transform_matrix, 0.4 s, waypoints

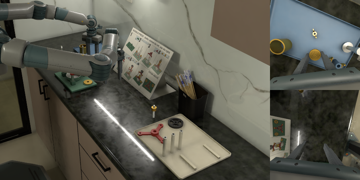R 640 -199 135, 0 0 -100, -100 3 0, 79. L 768 307 20, 0 0 -100, 50 -87 0, 52. Base. Camera -197 -1746 1140, 46 72 -52, 85 -53 1
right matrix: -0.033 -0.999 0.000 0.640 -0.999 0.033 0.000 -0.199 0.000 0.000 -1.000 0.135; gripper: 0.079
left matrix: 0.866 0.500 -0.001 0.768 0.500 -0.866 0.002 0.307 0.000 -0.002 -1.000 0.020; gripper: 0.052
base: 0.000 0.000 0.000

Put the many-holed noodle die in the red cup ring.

right matrix: -0.033 -0.999 0.001 0.640 -0.999 0.033 0.001 -0.199 -0.001 -0.001 -1.000 0.136
left matrix: 0.866 0.500 0.000 0.657 0.500 -0.866 0.001 0.271 0.001 -0.001 -1.000 0.108; gripper: 0.042
base: 0.000 0.000 -0.001
